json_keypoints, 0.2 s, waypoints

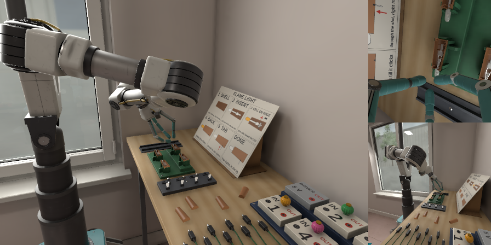R 468 29 76, 55 10 -83, -79 37 -48, 16, tips 0 -14 199, 13 7 199, -13 7 199. Base. Camera 169 -924 492, 34 88 -33, 93 -36 0
{"arm": {"points": [402.3, 16.8, 175.2, 482.6, 22.0, 84.4, 454.1, 35.2, 67.1], "thumb": [0.0, -13.6, 199.1], "index": [12.6, 7.5, 199.0], "middle": [-12.7, 7.4, 199.0]}, "base": [0.0, 0.0, 0.000]}

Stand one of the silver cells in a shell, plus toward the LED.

{"arm": {"points": [404.5, 10.7, 186.0, 483.5, 14.6, 93.9, 455.1, 28.7, 77.1], "thumb": [0.0, -13.5, 199.1], "index": [12.8, 7.2, 198.8], "middle": [-12.2, 6.8, 198.7]}, "base": [0.0, -0.1, 0.000]}
